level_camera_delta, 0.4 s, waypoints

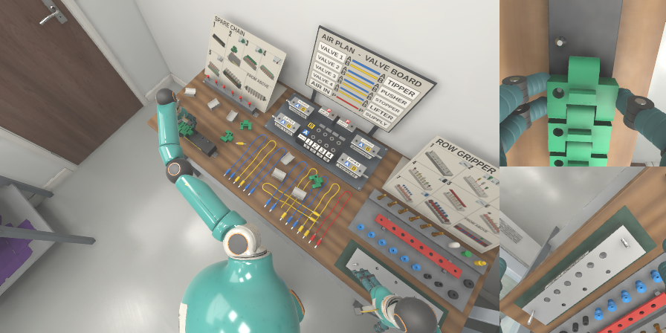R 301 817 -108, 0 100 0, -18 0 98, 126, tips 0 -75 146, 12 74 147, -12 74 147. L -354 981 571, 4 100 -3, -63 0 -78, 49, tips 0 33 145, 12 -33 147, -12 -34 146. Base. Camera 1905, -5 93 36, 100 6 0

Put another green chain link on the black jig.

L500500500500500500509t500505500i500495500m500495500 B500500500
